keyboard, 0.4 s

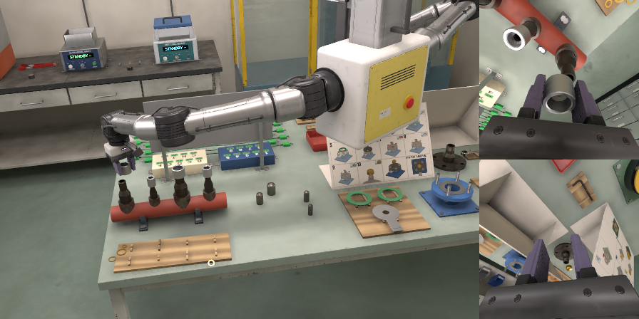R 514 707 1839, 0 100 0, 35 0 94, 34. L -444 814 1401, 1 100 1, -80 1 -61, 38. Base. Camera 1045, -3 50 87, 100 6 0

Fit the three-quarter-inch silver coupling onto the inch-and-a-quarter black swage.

L> a18 f3 s4 x9
